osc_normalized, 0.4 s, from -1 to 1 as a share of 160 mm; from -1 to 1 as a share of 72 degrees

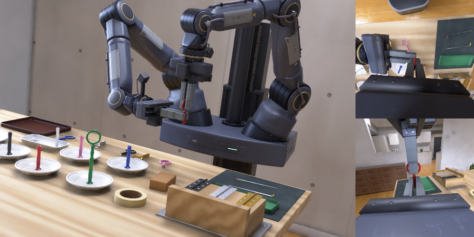R 515 -16 951, 26 96 3, 96 -26 1, 6. L 517 -8 984, 0 -1 -100, 26 97 -1, 4. Camera 1753 424 1223, -92 -34 -21, -36 92 12

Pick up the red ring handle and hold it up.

[0.002, 0.003, -0.001, 0.000, 0.000, 0.000, 0.57, 0.000, 0.000, 0.000, 0.000, 0.000, 0.000, 1.00]
